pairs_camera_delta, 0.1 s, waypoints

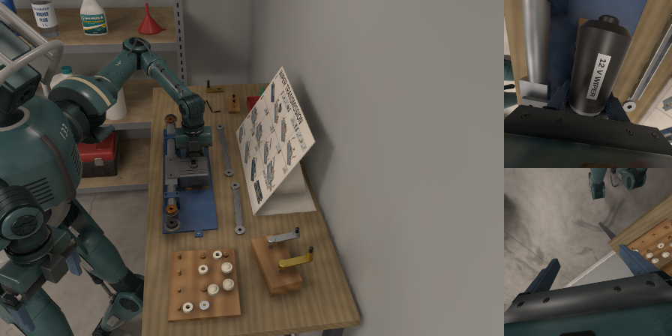R -349 223 753, -5 76 64, 36 -59 72, 110. L -184 -23 1392, -4 76 65, 99 -7 14, 58. Base. Camera 928, 4 -76 -65

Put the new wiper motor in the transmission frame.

R: position x=-1 y=+0 z=+0 rotation rx=+0.2 ry=+0.3 rz=-0.3 | L: rotation rx=-0.5 ry=+0.1 rz=-0.2 grip=-10 | base forward=+0 left=+0 turn_left=+0.0
